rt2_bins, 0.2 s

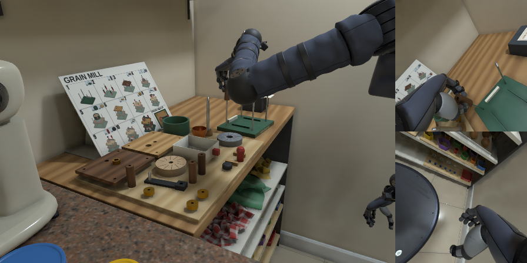R 96 -290 488, -37 0 -93, 93 0 -37, 60, tips 15 9 125, 21 84 126, 4 85 125, -12 85 122, -28 87 109. L 607 145 1070, 4 2 -100, -100 0 -4, 13, tips 15 -33 124, 24 -60 125, 7 -62 125, -10 -43 56, -22 -42 50. Camera -155 956 1308, 71 -61 -35, -65 -76 -1

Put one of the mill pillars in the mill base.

0 128 128 128 128 128 128 95 128 128 128 128 128 128 128 128 128 128 128 128 128 128 128 127 128 110 110 128 128 255 128 128 128 128 128 128 128 128 128 128 128 128 128 128 128
